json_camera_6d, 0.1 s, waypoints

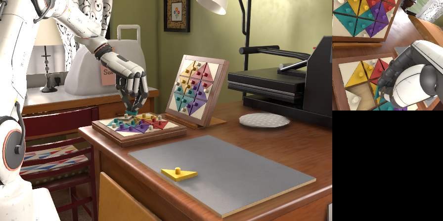R -117 -19 1225, 5 97 24, 96 1 -26, 0, tips 22 55 176, 34 73 178, 9 79 178, -14 61 79, -31 59 72. Camera 371, 0 -97 -24
{"arm": {"position": [-0.117, -0.019, 1.225], "rotation": [0.259, -0.242, 0.935, 0.964, 0.011, -0.264], "gripper": 0.000, "thumb": [0.022, 0.055, 0.176], "index": [0.034, 0.073, 0.178], "middle": [0.009, 0.079, 0.178], "ring": [-0.014, 0.061, 0.079], "little": [-0.031, 0.059, 0.072]}}

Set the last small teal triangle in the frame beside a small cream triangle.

{"arm": {"position": [-0.150, -0.015, 1.250], "rotation": [0.399, -0.222, 0.890, 0.917, 0.064, -0.395], "gripper": 0.001, "thumb": [0.022, 0.064, 0.174], "index": [0.033, 0.069, 0.176], "middle": [0.008, 0.074, 0.176], "ring": [-0.014, 0.062, 0.079], "little": [-0.030, 0.058, 0.073]}}
